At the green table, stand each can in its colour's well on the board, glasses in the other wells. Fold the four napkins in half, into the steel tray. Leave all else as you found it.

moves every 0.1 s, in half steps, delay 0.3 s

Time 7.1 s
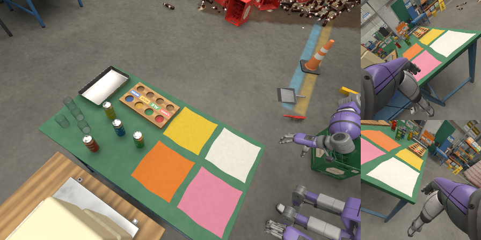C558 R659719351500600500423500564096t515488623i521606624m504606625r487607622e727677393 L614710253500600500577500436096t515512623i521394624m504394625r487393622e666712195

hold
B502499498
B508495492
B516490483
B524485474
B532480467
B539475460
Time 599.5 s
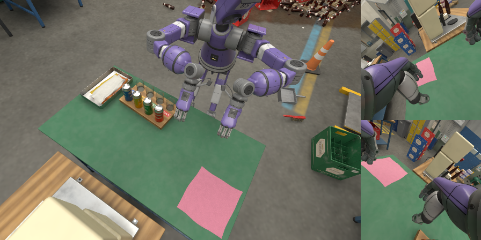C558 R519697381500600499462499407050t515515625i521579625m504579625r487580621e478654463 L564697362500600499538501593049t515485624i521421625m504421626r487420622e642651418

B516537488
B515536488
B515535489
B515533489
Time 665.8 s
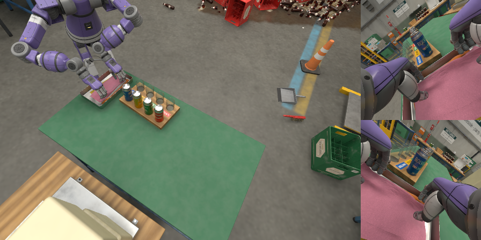C558 R388743449509599494583490446041t515519624i521575625m504575625r487575622e289693475 L409743481509599494417511554040t515480624i521425626m504425626r488426622e437668542

R469440514t500485498i500513499m500514500r501512500 L476440521t500515498i500489499m500485499r500485499
R468440513i500508499m500509500r500508500 L470440521i500492498
R465444516r500506500 L469442526m500496500
R463442517500498500500 L468442527t500502500
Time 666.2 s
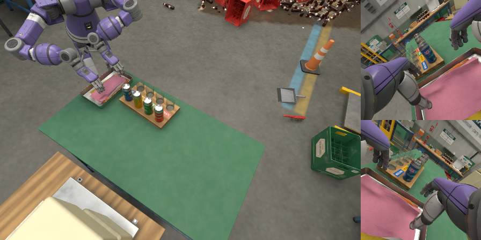C558 R384728451509599494583490446087t515496624i521598625m504598625r487597622e285686475 L406728484509599494417511554085t515503625i521402626m504403626r488403622e438659543

R462444519 L466444526
R462444516 L466446526e483456497
R462446516 L468446524
R465452516 L470452524e473430507
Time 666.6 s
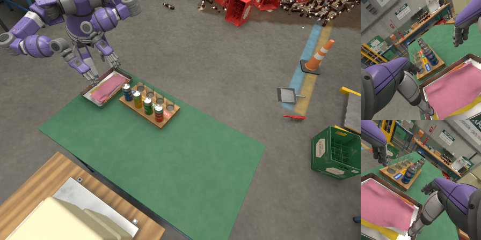C558 R377715454509599494583489446096t515488623i521606624m504606625r488606622e277680476 L399715489509599494417511554096t515512623i521395624m504393625r488394621e437652543

R473462513 L476462518e470428510
R480470509 L482470513e480452509
R484480507 L487478510
R492490503 L494488506
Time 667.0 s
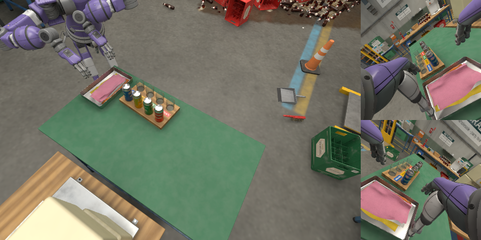C558 R369704458509599494584489446096t515488623i521606624m504606625r488607622e270675479 L392704495509599494417511554096t515512623i521394624m504394626r488394621e432641544

R497496500
hold
hold
hold
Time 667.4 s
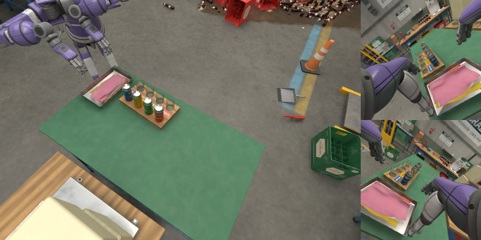C558 R365699459509599494584489446096t515488623i521606624m504606625r488607622e268672480 L389699497509599494417511554096t515512623i521394624m504394626r488394621e429635545

hold
hold
hold
hold
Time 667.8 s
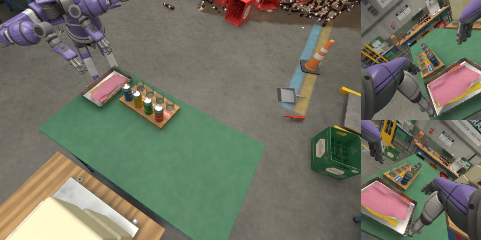C558 R365699459509599494584489446096t515488623i521606624m504606625r488607622e268672480 L389699497509599494417511554096t515512623i521394624m504394626r488394621e429635545

hold
hold
hold
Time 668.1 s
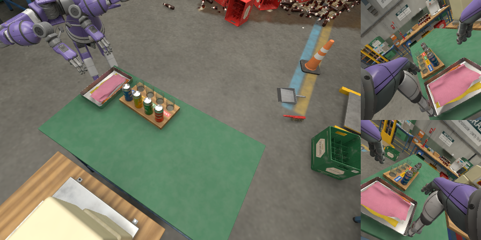C558 R365699459509599494584489446096t515488623i521606624m504606625r488607622e268672480 L389699497509599494417511554096t515512623i521394624m504394626r488394621e429635545

hold
hold
hold
hold
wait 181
done
